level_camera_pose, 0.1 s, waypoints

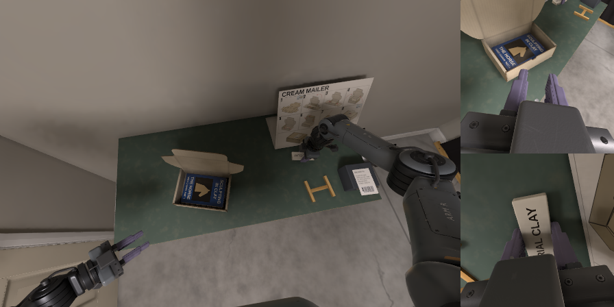R 361 864 337, 0 100 0, 1 0 100, 40. L -273 634 -33, 67 50 55, 63 -1 -77, 28. Base. Head -8 68. Camera 885, 0 93 37, 100 0 0
R590716334500600500501500600040 L432658242567550555563499423028 B500500500 E500500

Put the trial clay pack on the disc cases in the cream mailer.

R590702334499600500501500600036 L432659242567550555564499423028 E503500
